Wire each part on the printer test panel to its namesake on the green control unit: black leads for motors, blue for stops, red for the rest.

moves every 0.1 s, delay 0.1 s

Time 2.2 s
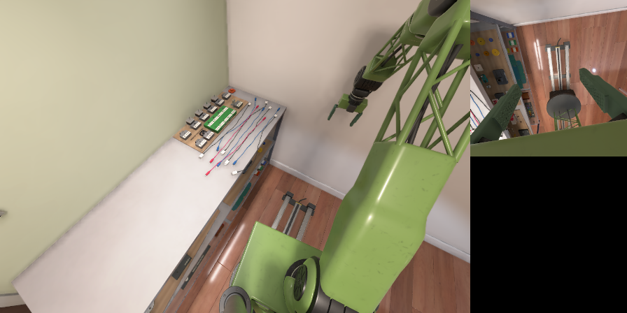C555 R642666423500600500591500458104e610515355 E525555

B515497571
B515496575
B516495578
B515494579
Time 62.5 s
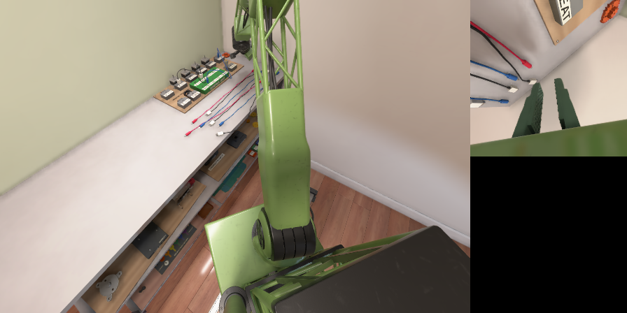C555 R522634531525569568434460564021e518513402 E480555

R508524496501496482500
R504525498500496481500
R502521499499496481500
R501517499499497482500
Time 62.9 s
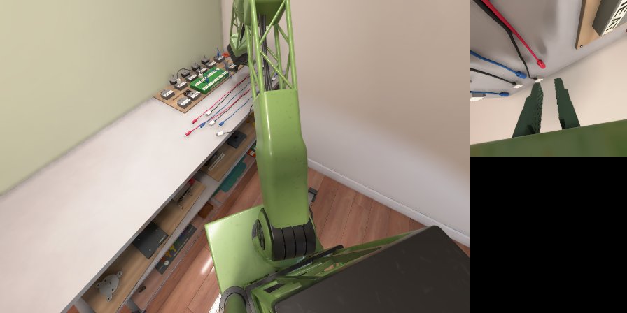C555 R526644529538560571422479559021e514520408 E480555

R501513500499498485500
R501509500499499490500
R501505500500500494500
hold
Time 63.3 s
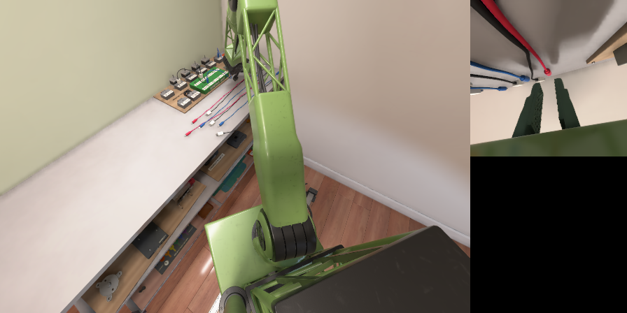C555 R526650529548552571417498556021e509527413 E480555

hold
hold
R505502508
R510504516
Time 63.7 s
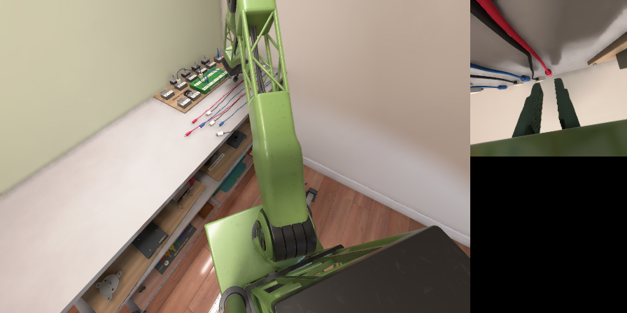C555 R526650529549550571418500557021e509528413 E480555

R513506519
R511504517
R509508512
R505511508
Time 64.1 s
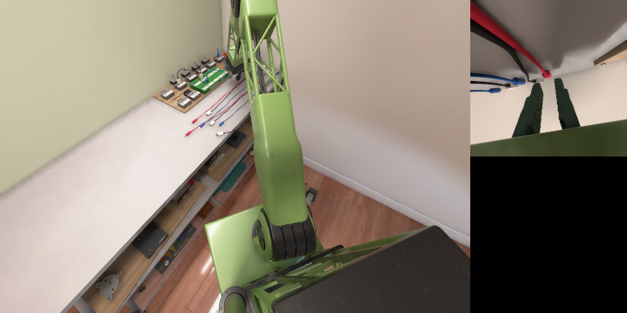C555 R530652535549550571418500557021e512532417 E480555

R502510504
R500506501
hold
hold
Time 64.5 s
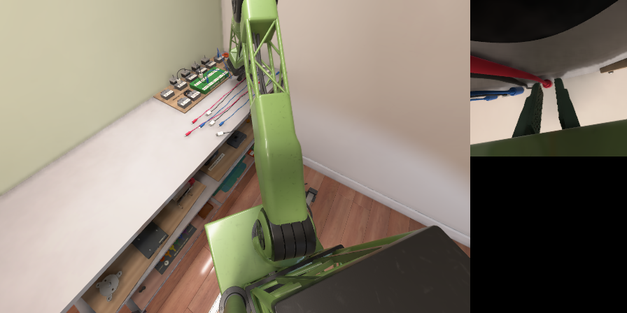C555 R532656538549550571418500557021e513536420 E480555

R500501500500500500490
R500501500500500500479
hold
hold
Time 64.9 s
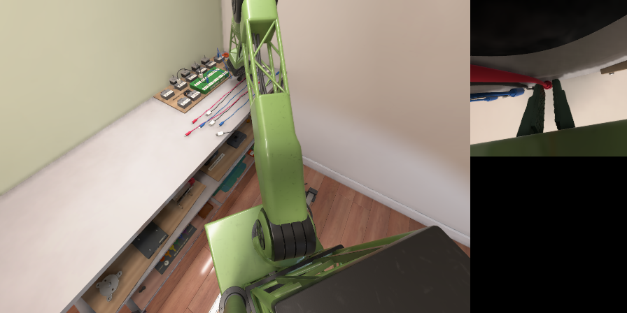C555 R532656538549550571418500557015e513536420 E480555

hold
hold
R500499500499500500500
R500493499495501503500
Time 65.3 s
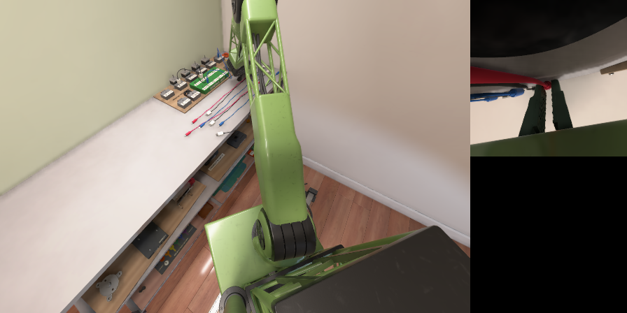C555 R532656538549550571418500557011e513536420 E480555

R500486499491503506500
R499482498490503508500
R498483498490502508500
R498483498490502507500
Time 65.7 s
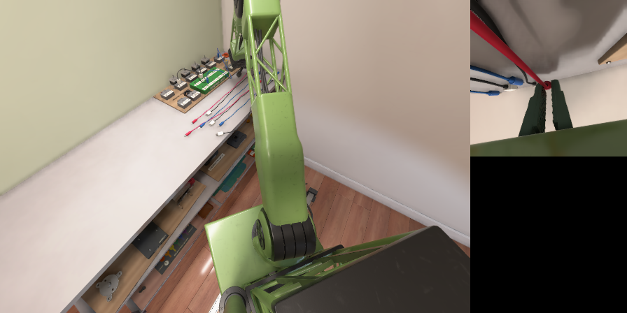C555 R532651538547561564419500559011e514531417 E480555

R495483498490503507500
R492484496491503507500
R490484495491503508500
R486485494490503508500
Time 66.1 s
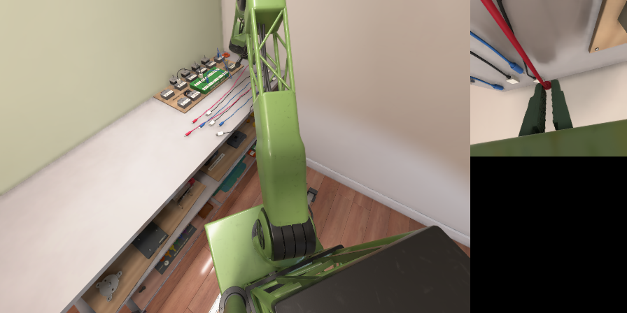C555 R530644536542574552422500562011e516526413 E480555

R480489492489503509500
R476492490488503510500
R473493489487504512500
R469496488486504513500
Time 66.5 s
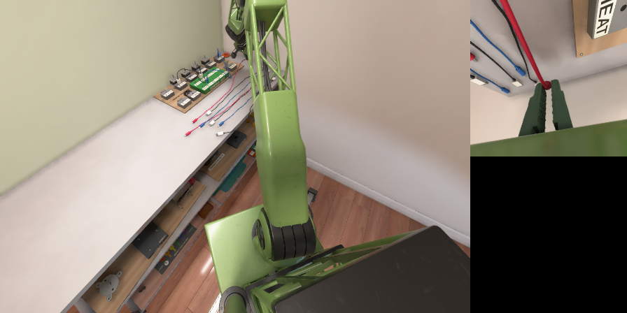C555 R523639534535585540424500565011e515524411 E480555

R467498486485504513500
R466499486485504514500
R466499487486504514500
R467500487486504514500
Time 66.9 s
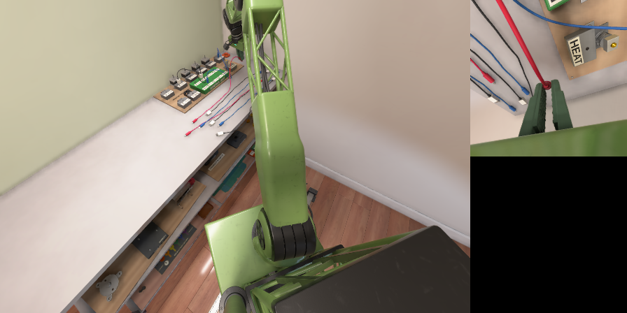C555 R508637528517597517429500570011e513527413 E480555

R467502487486505514500
R467503487487505514500
R467503486487505515500
R469505486487504515500
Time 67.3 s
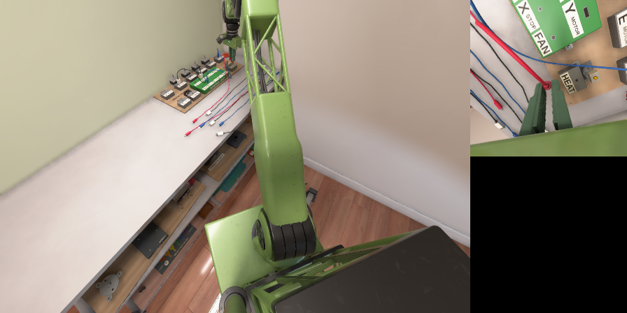C555 R493637522496600497434500575011e512532417 E480555

R472508489487504515500
R476509490487505515500
R484512493488505514500
R491513496490504513500
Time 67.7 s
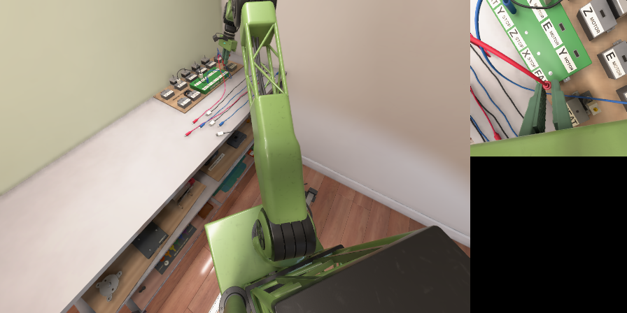C555 R480639517473594479438500579011e513540423 E480555

R496511498493503509500
R499507499496502505500
R500503499
hold
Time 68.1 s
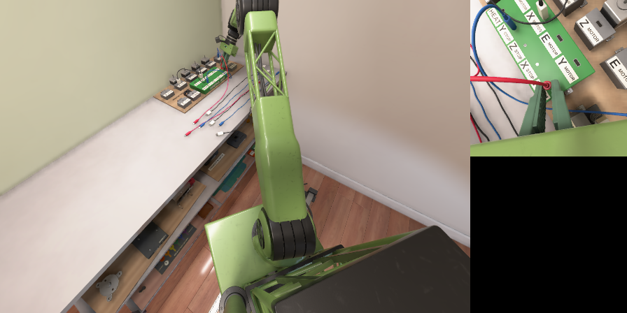C555 R477643516460587471442500581011e516547427 E480555

hold
hold
hold
hold
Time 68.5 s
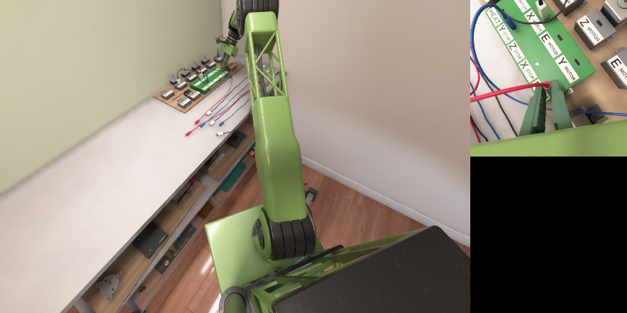C555 R478644516459587471442500581011e516547427 E480555

hold
hold
hold
R500503500
R500505500
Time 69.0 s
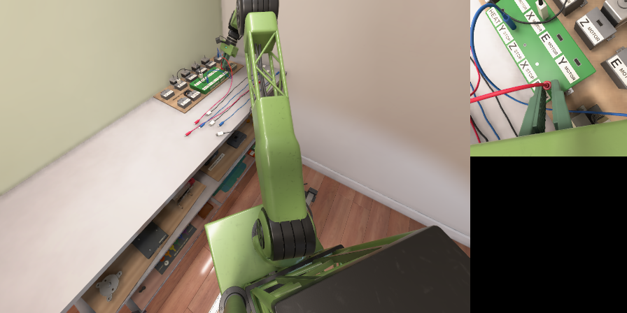C555 R478644516459587471442500581011e516547427 E480555

R500507500
R500507500
R499509499
R499511499
